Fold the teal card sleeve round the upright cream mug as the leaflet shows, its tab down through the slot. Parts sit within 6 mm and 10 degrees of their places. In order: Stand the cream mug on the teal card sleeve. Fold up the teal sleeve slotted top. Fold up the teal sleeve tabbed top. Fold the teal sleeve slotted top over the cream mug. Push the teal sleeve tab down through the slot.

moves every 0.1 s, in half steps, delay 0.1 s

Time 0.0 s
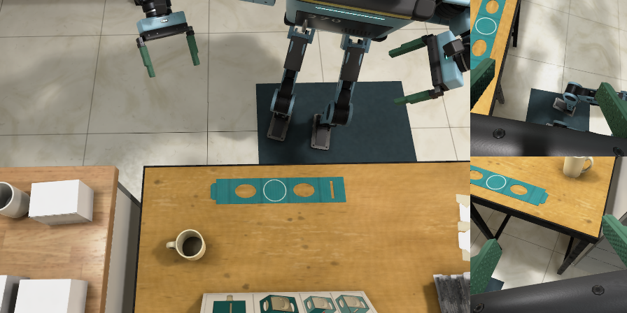C569 R456702381523558422415473455110e440726477 L584686364426567506501492600110e675707356

hold
R500494500 L500494500
R500482500e500484500 L500482500e503480503
R500466500e500470500 L501466502e506462506
R501452502498500501500e498458501 L501454502498500501500e506450506
R501448502e495454498 L501448502e501448504
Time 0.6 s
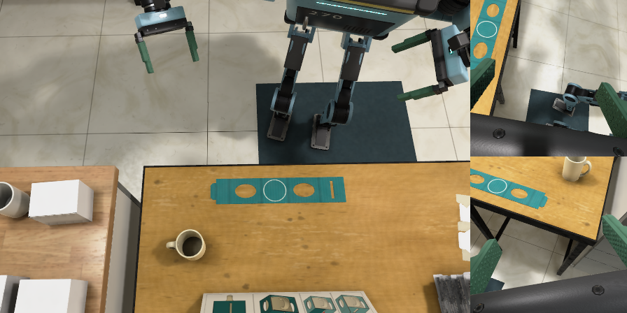C569 R456695381523558422415473455110e439720476 L584679365426567506501492600110e676700356

R500448500e495452498 L500448500e501448504
R500452500e497454499 L500454500e502452506
R500458500e501458502 L500460500e505456509
R500462500e503460501 L500460500e506456511
R500458500e501458502 L500458500e504454511
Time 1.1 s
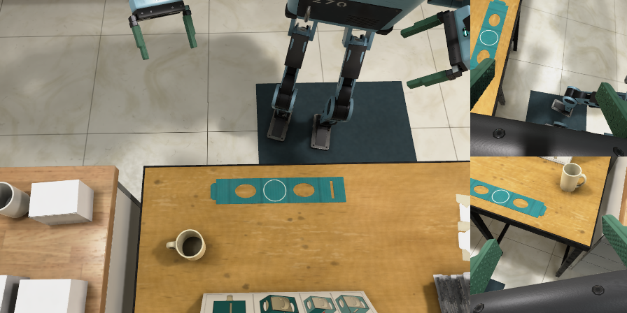C569 R456681381523558422415473455110e439707476 L584665365426567506501493600110e677687358

R500460500e501458502 L500460500e505456513
R499470498e506464504 L499470498e509462518
R499488498502500499500e509476507 L499486498502500499500e511476519
L499500498
R500504500
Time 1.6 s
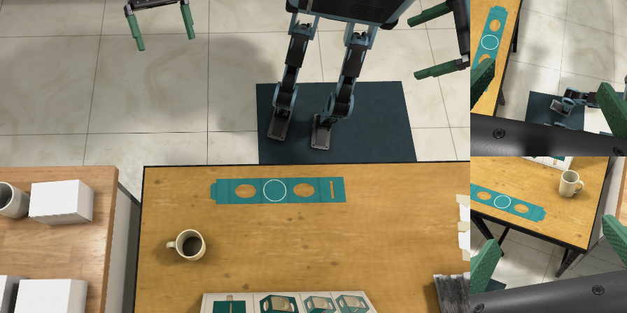C569 R456677381523558422415474455110e440700477 L584660365426567506501492600110e679679362

hold
hold
hold
B500499501
B502495503
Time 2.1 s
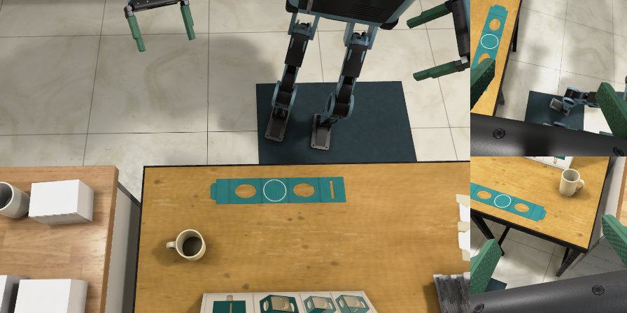C569 R456677380523558422415473455110e440700477 L584661365426567506501492600110e678679362

B504490505
B505485508
B507481511
B508476513
B510473515
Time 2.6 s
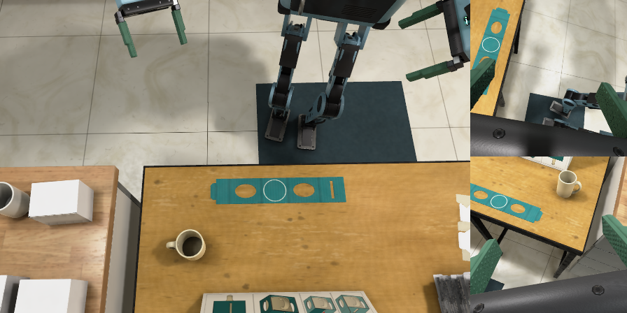C569 R449676375526558423417473452110e430700472 L577660364426567503497492600110e672679364

B511470517
B512467519
B513464520
B513463521
B513463521
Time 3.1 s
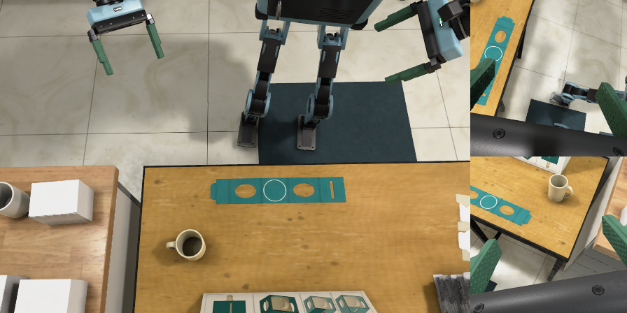C569 R435677363532558425420474446110e410700458 L564660361426567498489492599110e660679369

B513464521
B513465520
B513466519
B512468518
B510471517
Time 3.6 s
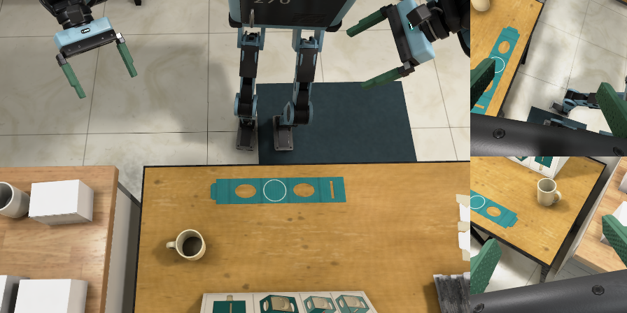C569 R423677350537558428425474440110e391700443 L552660358426567492482492598110e646679372

B509474515
B508478512
B506483509
B504488507
B502493504
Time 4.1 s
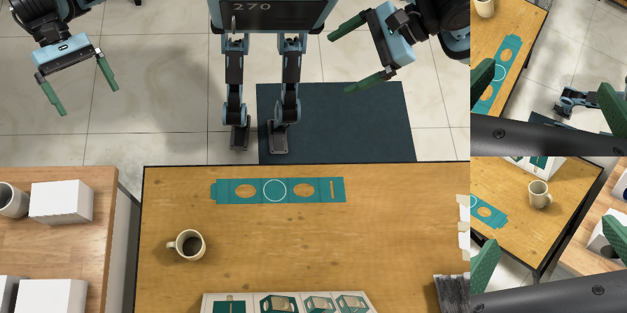C569 R417677343540558429427474437110e380700434 L545660356427567490479492597110e638679374

hold
hold
hold
hold
hold
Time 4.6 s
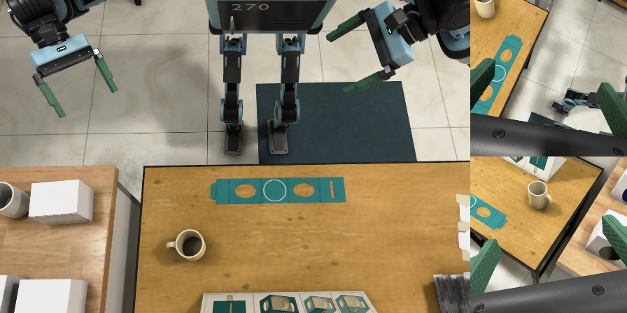C569 R417677343540558429427473437110e380700434 L546660356427567490479492597110e638679374

hold
R500500498
R497498492496500500500
R494496485492502503500
R491494479490502503500
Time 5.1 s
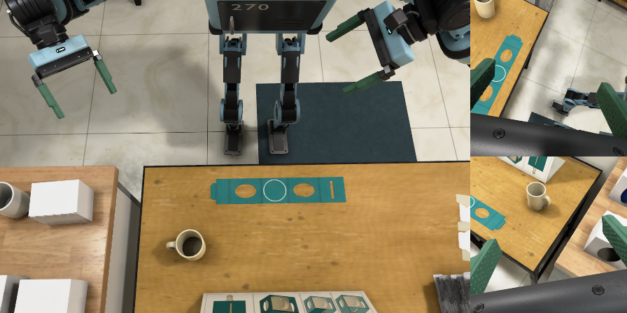C569 R416676341539557427427471438110e380700433 L545660356427567490478492597110e638679374

R491492471486502504500
R488492465482502504500
R485490459479504507500e509514487
R480488454477504509500e508516483
R478488450475506511500e508514483
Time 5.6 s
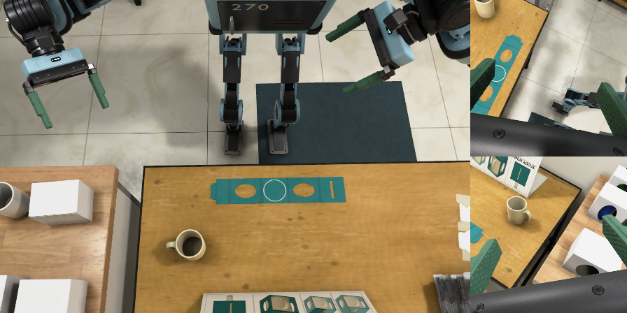C569 R412673330533545417428455447110e381702430 L545661356427567490478492597110e638679374

R477486446472506515500e510514483
R477482442468506518500e510514481
R477480440466506522500e512514478
R475480439465508526500
R477476438463510529500
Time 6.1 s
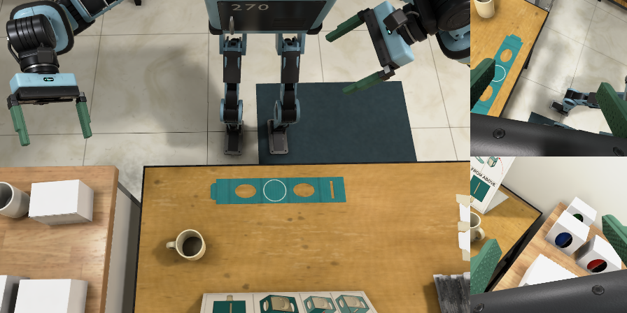C569 R405668314520523405438428469110e383705425 L545660356427567490478492597110e638679374

R481478438462510533500
R487474439458508539500
R495470442459508545500
R504468445458510549500
R516466448456510554500
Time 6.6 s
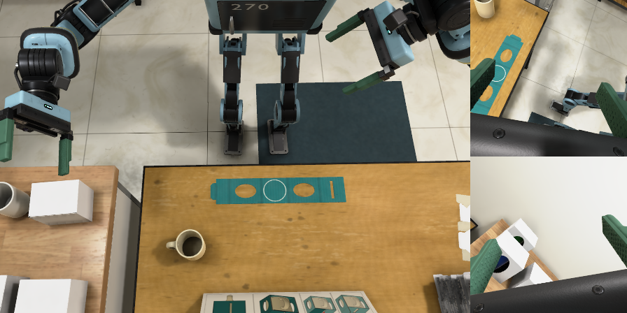C569 R403662300510496401467405501110e387709416 L545660356427567490478492597110e638679374

R531468452455508558500
R543468459453508566500
R558472461454510574500
R568478464455512580500
R568488466458514584500
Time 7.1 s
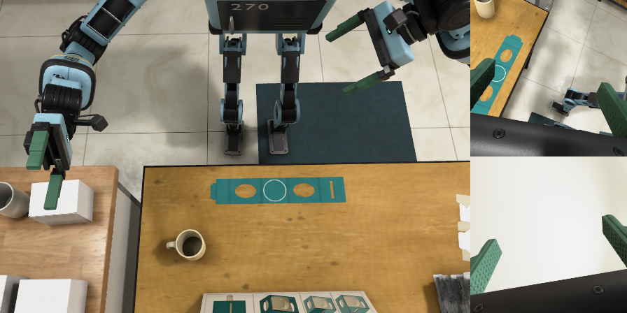C569 R416654288516463408532414540110e393711404 L545660356427567490478492597110e638679374

R565500470462516583500
R559508473463518581500
R557514473463518579500
R559518475463518579500
R562524477463520579500e508486467
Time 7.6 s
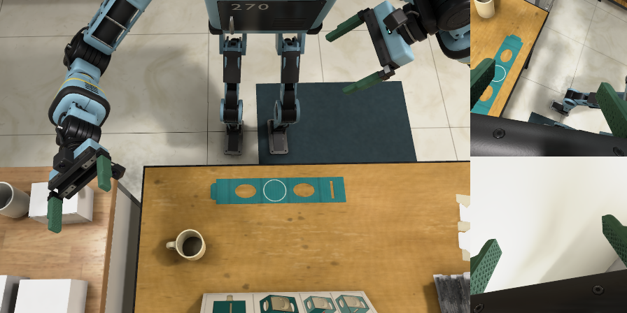C569 R434657279538452420586487549110e397710394 L545660356427567490478492597110e638679374

R564528478461518579500
R564532482457516580500
R569538486455514580500
R569544488455512578500e511482471
R567548490453508578500e504474469
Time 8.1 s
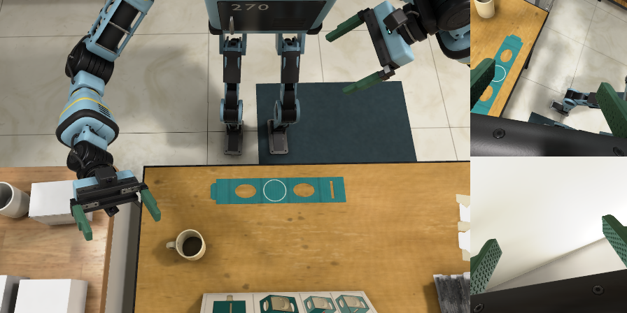C569 R451666275559458431576559529110e400706386 L545660356427567490478492597110e638679374

R564552494451504576500e507476471
R560560497450502574500e511480473
R554562500450498572500e511480473
R551568502450494572500e511480473
R543570503448492571500e509478475
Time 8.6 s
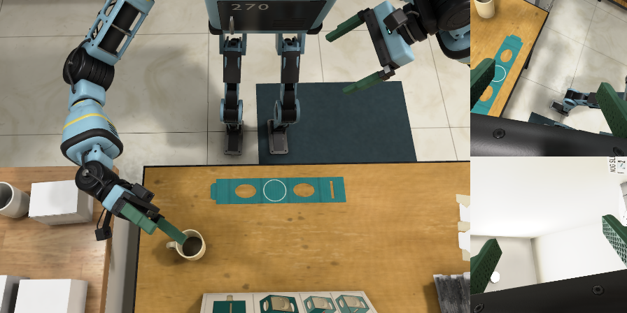C569 R467682274582480446517598489110e403701378 L545661356427567490478492597110e638679374

R535568506449488566500e509476475
R527572509451484562500e509476477
R519572510453480560500e509478477
R511570509455478558500e510478479
R505570509458476553500e510478481
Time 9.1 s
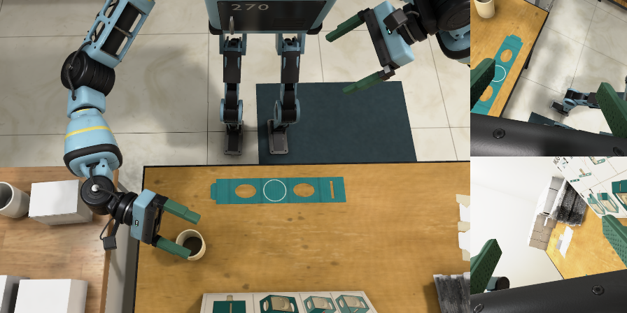C569 R473701276592511463468578445110e406695372 L545661356427567490478492597110e638679374

R497564510460474551500e508476483
R490562513463474549500e508478483
R483556512467472544500e508480485
R479552511469472540500e508480485
R475550511472472538500e507482487
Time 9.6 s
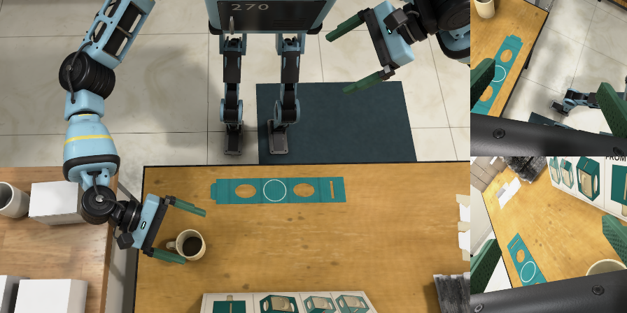C569 R470718279588541477461538416110e408690368 L545661356427567490478492597110e638679374

R471542511476472535500e507480487
R471540511480474533500
R471532509483476528500
R471526508485476524500
R473524507486478522500
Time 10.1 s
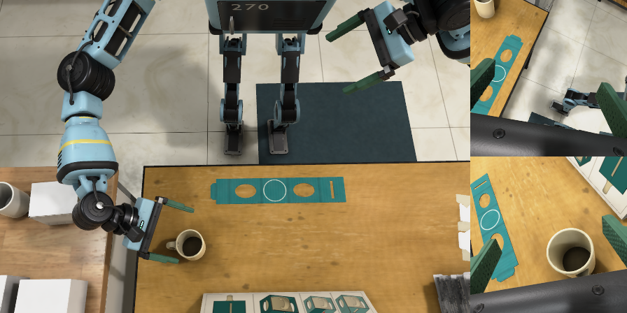C569 R462727282578561488476511403110e410686365 L545660356427567490479492597110e638679374

R475520507490482519500
R477518507492484517500
R480512504494486515500
R484508504495488511500
R486506504497492508500
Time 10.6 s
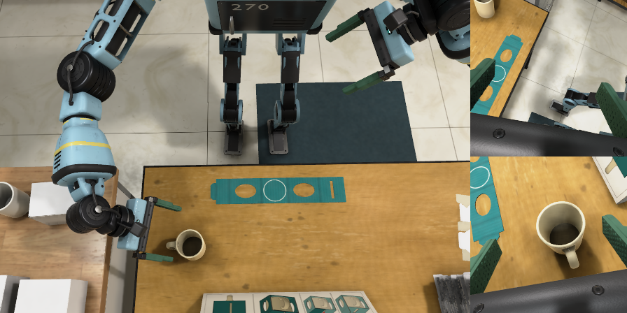C569 R456732284569572494491501400110e411683363 L545660356427567490478492597110e638679374

R490506503499496506500
R496502500498498502500
hold
hold
R509516495
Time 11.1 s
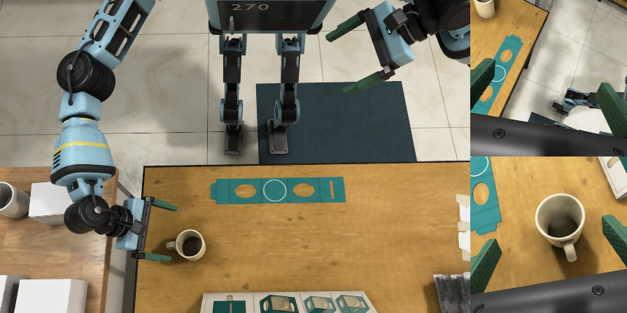C569 R455732284568573494492500400110e411683363 L545660356427567490479492597110e638679374

R519534490
R528554485
R532564480500500500490
R534562484
R533552488
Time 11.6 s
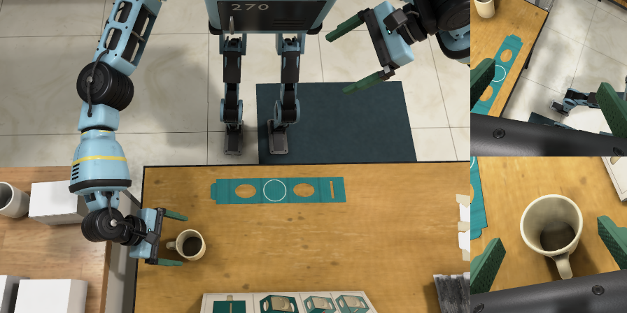C569 R462746280568573495493500400100e425688358 L545660356427567490478492597110e638679374

R529544492
R526536497
R522530497
R518524500
R514512500
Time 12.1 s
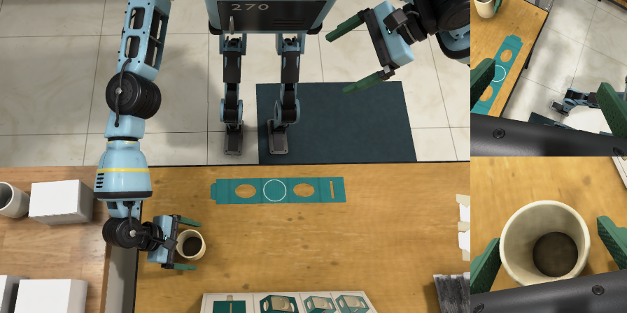C569 R469755279568573495492500400100e438690355 L545660356427567490478492597110e638679374

hold
hold
R498500500500500500460
R500500500500500500460
R500500500500500500460
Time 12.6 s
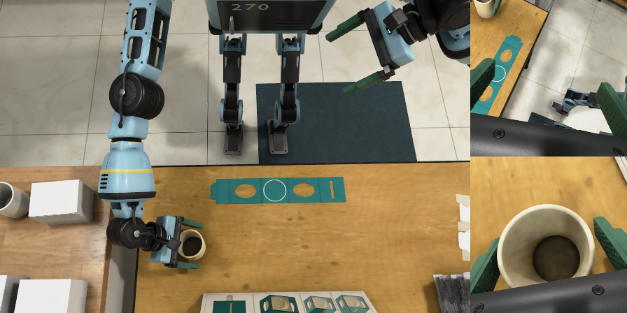C569 R470756279568573495492500400079e438690355 L545660356427567490479492597110e638679374

R500500500500500500471
hold
hold
R500498498 L502504498500500500484
R500482496500504500500 L507518491497498494500
R502462496500508500500 L516536482493496489500
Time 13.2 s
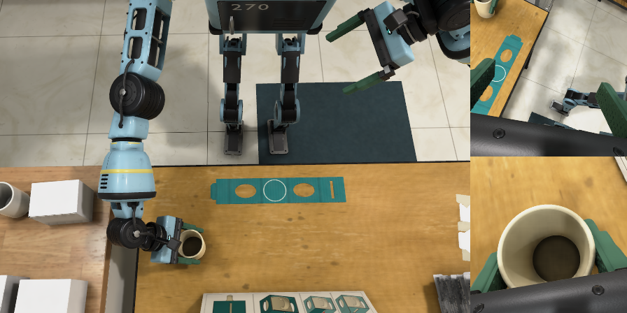C569 R470755279568573495492500400071e436690355 L546661355427568489478492597098e638679375

R502454504500514500500 L521554477490494485500
R511454509500518498500 L527564473490494483500
R520462514500522500500e427490527 L530570468490494483500
R531476521500530500500e433490528 L534582462488492481500
R540488528502534500500e441492529 L537592457488494483500
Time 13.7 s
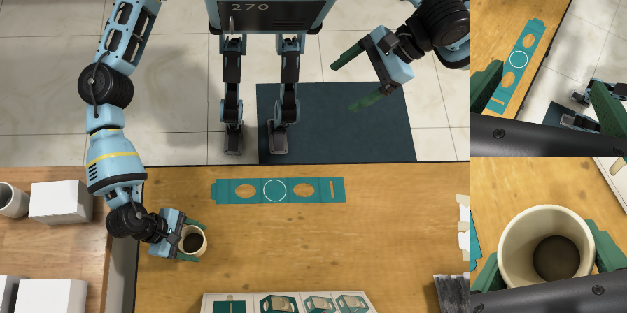C569 R473745280565574483475499403071e414689363 L552677348438576479473504596094e643684383

R544496533502536498500e454492524 L537594459491500489500
R546494531500536498500 L535594460496504498500
R544494529500536500500 L534592462499510508500
R542498531502534500500e488492503 L530590466502514514500
R542496529502534498500e496502502 L526582469504518520500
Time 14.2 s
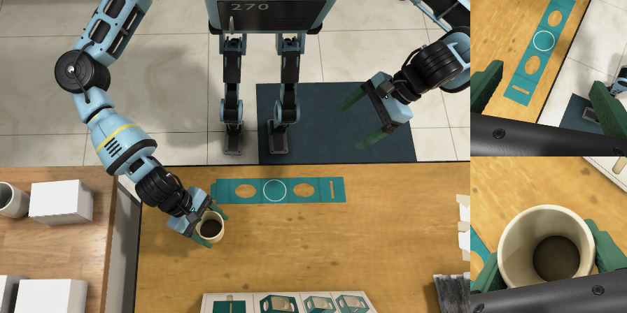C569 R484744288556573462445499417071e406686367 L562703337439576478477510597094e648693397

R542496529502534500500e504510500 L523580471507520523500
R542494531500534500500e512518499 L521586473507520523500
R544496531500536500500 L521594473507518521500
R544492531500538500500 L519598476504516518500
R544494531500538500500 L518602480501512512500
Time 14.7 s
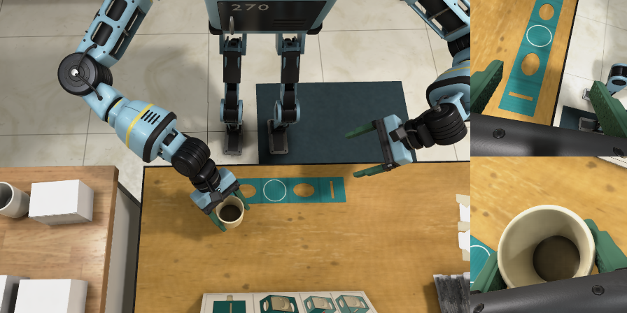C569 R496743296542573446421500438071e410692367 L568727329422563494493500600094e643704400

R542492531500538500500 L514602484501508506500
R542492533500538500500 L512598486500504502500
R544492535500538500500 L509578491
R545494537500538500500 L507556493498500500500
R545498537500536500500 L503528496
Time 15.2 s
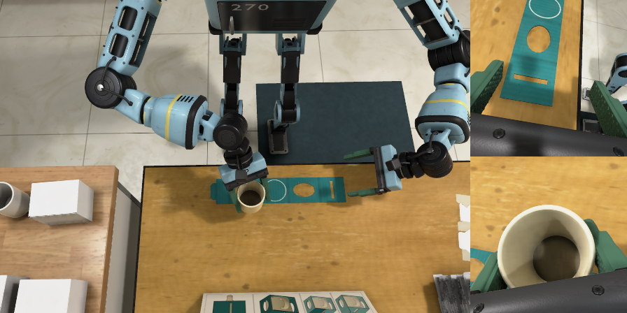C569 R508741305521573435405500470071e425702365 L571751325419559499499500600094e636713400

R545506537500536500500e579518487 L502510500
R545522537500536502500e582498476
R542532535500534502500e582488476
R534536530500526500500e567492486
R525528521500518500500e548496494
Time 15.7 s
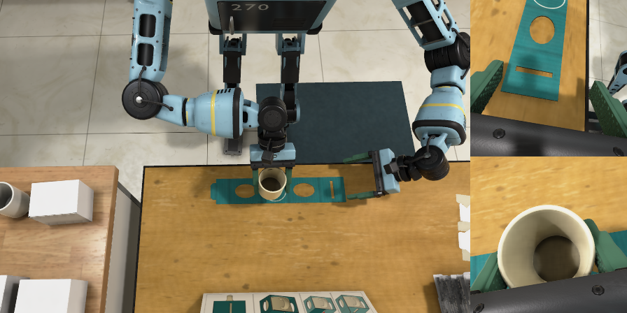C569 R520746315499573431400500502071e445703360 L572753325419559499499500600094e636713400

R512518513502510500500e528500497
hold
hold
hold
R497514492500500500500e500492496 L495510493
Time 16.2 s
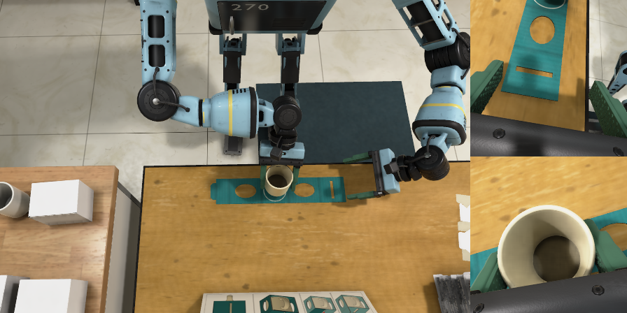C569 R522749317495573432400500508071e449703360 L572753325419559499499500600094e636713400

R494528485e501486492 L492524487
R494530487e501486492 L490536483500498500500
R497524494e503492494 L490542483
R500512500e502496498 L491538489
Re500498500 L495530495
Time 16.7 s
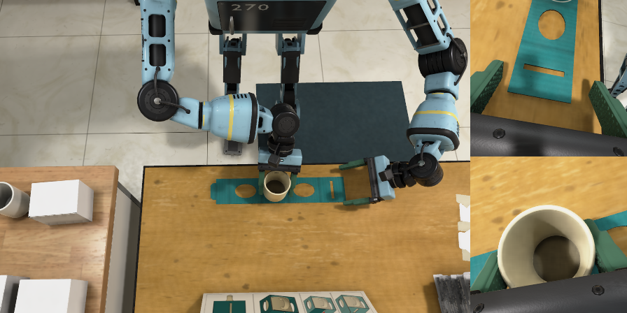C569 R521755314495573432400500508071e449700358 L569761321419559498498500600094e631717396

R498504502 L500516498
hold
hold
R498506500500500500537 L502504500500500498472
hold
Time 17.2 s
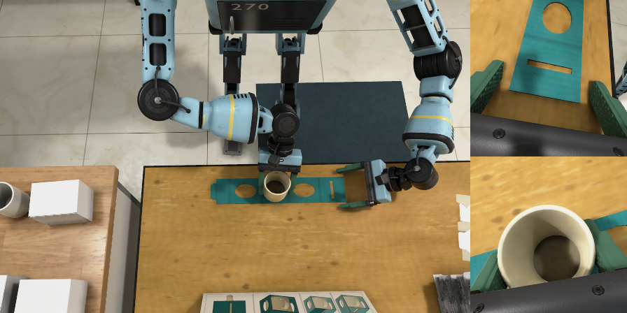C569 R521755314495573432400500508079e449700358 L569764321419559498498500600085e630717396

hold
L500504498
hold
L500504498500498500500
hold
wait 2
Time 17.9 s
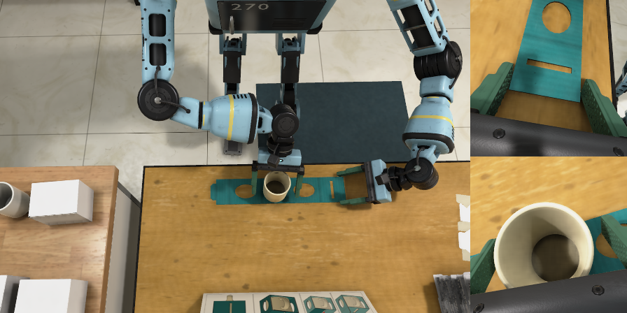C569 R521755314495573431400500508108e449700358 L569764321419558498498500600075e630717396

R501480506502500500500e501478488 L498492498501498490500
R501458512504498502500e499452476 L496480498500500482500
R502434516506496501500e496428468 L496470498501500474500
R501426522508494501500e489432473 L494468501502500468500
R494426521510486501500e474446483 L492466501502500464500
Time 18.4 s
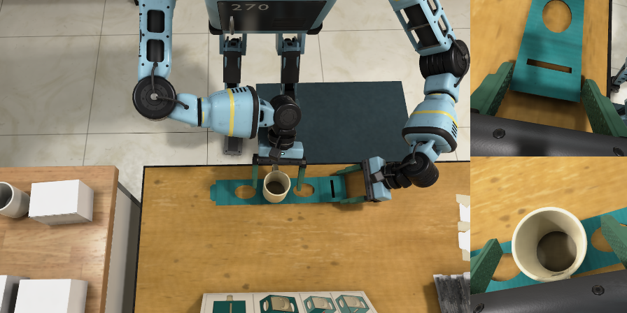C569 R522743318497575434400500505108e448688353 L568758321432573498497500600075e633712394

R484440518510480501500e457458491 L490468501502502464500
R473468507510472501500 L488470499502502464500
R468494498510466501500 L486472500502502466500
R463504494510464503500 L486472500502502466500
R463506494510464503500 L484474500502500464500
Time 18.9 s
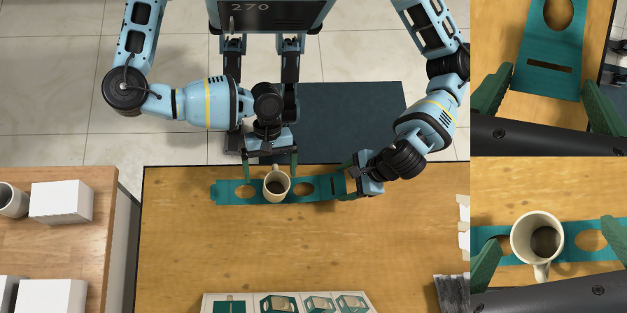C569 R515735320512581443402499478108e432680353 L565750321460592499497500600075e632706384

R463506496510464501500 L484478500502500464500
R463506496508464501486 L482480498502502464500
R463506496504464500500e440478521 L482480498502502464500
R463508496502462498500e442478523 L482480500502500464500
R465508496502462498500 L480484500502500466500
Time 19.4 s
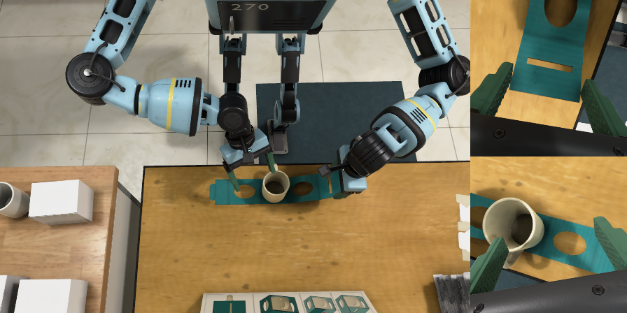C569 R505737319529584454416500446094e415675359 L561744320494600500497500600075e621701371

R467508496500464496500 L480488498502500466500e450478454
R467506496497464494500 L480490498502500466500e450466452
R467506496495464495500 L482494500502500464500e448462454
R468506498495462495500 L484504500502502464500e447466460
R470508498495462495500 L488514499502502468500e448472466
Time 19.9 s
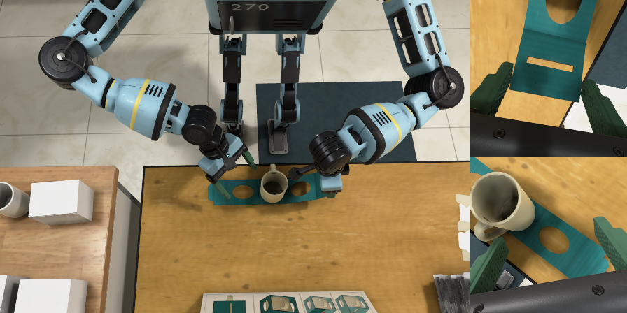C569 R495739318548581467442501419094e403671366 L555743320531595501498500600075e607693359

R471508497495464495500 L494526501501500474500e457478475
R474510501497464492500 L500530500500500480500e470482483
R476510501497464490500 L504522500500500496500e497482492
R478512501495466489500e481528522 L508512501499500512519e526482501
R480514504494466487500e481546526 L514508500501500526500e552490514
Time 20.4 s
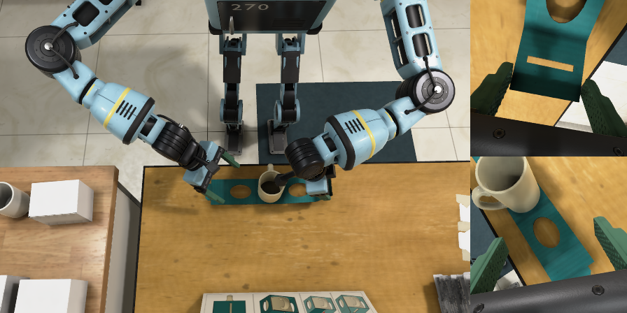C569 R488742318563575482471501404094e397671370 L556748320535594501497500600075e603688356

R481516506496464486500 L516510502500500532500
R480514504496466486500 L516510502498500536500
R482512504496468486500 L516508502500500536500
R487510506499474488500 L518508502500500536500
R491508505499480492500 L516512502498500536500
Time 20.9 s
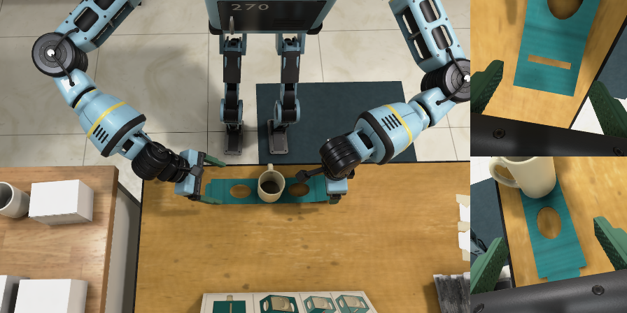C569 R484745319573568498497501400094e396682375 L560750321506600500498500600094e620689364

L516512500498500536500
L514514500501500538500
L512516501501500538500
L514516500498498536500
L514514500498498536500
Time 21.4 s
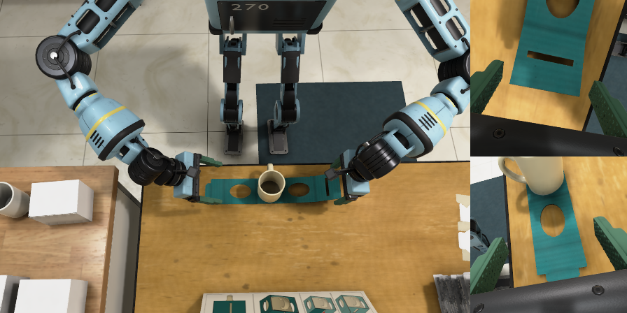C569 R483746320574567501501500400094e396683375 L564754321472596499498500600094e633693376

L512516503498500536500
L512516501498500536500
L510516501498500536500
L508518499500500536500
L506520499500500536500
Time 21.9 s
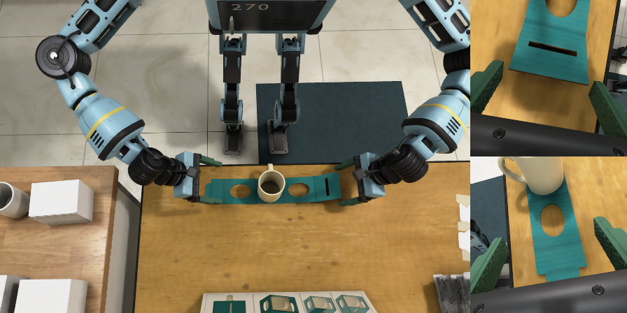C569 R483746320574567501501500400094e396683375 L567758321442581499498500600094e639698386

L506520499498500536500
L506518501498500532500
L504514502499498526500
L502510500498498518500
L502506500499500510500
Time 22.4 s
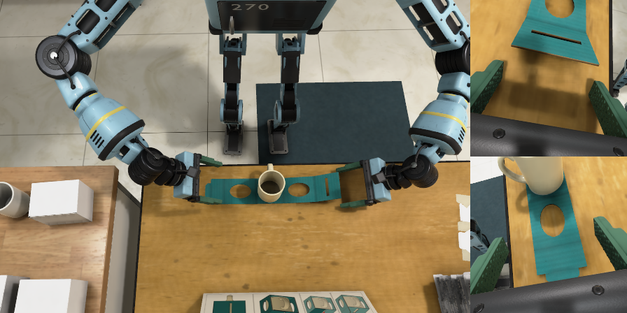C569 R483746320574567501501500400094e396683375 L569763321422563497497500600094e638705391

hold
hold
L500500500500500500467
hold
hold
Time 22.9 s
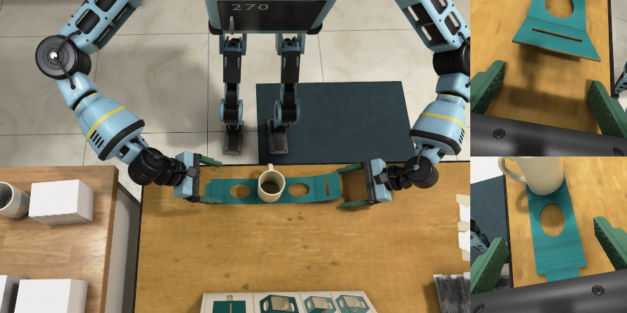C569 R483746320574567501501500400094e396683375 L569763321421561498497500600076e637705391

hold
hold
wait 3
R496520498
R490542499
R486566500500498498500
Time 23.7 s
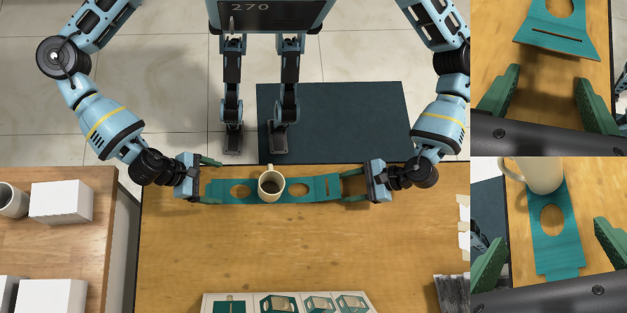C569 R483749319574567501501500400094e397686375 L569763321421561498497500600061e637705391

R484576498
R488568499500500500500
R494548499
R498524500
R500508500
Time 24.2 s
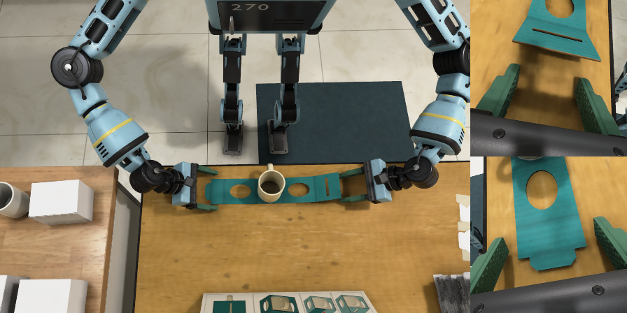C569 R480764319575566501502500400093e400694376 L569763321421561498497500600061e637705391

hold
hold
hold
R500506500502500502473
hold
hold
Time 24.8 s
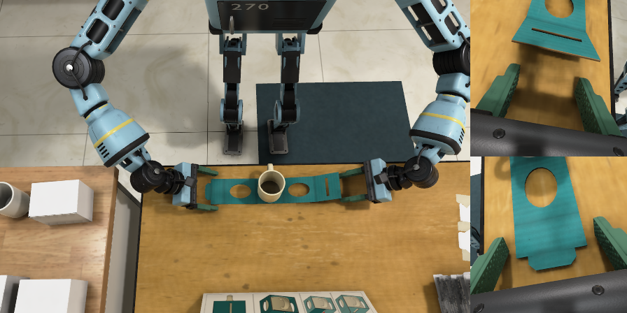C569 R480764319575566501502499400086e401694376 L569763321421561498497500600061e637705391

R500506504
hold
hold
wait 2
R501494506501500508500
R503482506502500518500e494458483
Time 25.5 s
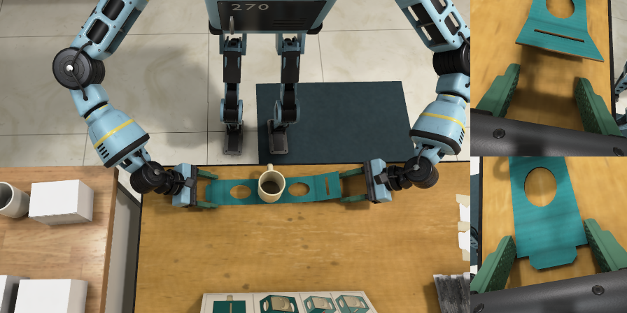C569 R480764319573568501501500400075e400693376 L569763321421561498497500600061e637705391

R504468502501498526500
R508464501500498532500
R510464501500498534500
R510466501500500536500
R512468503500500536500
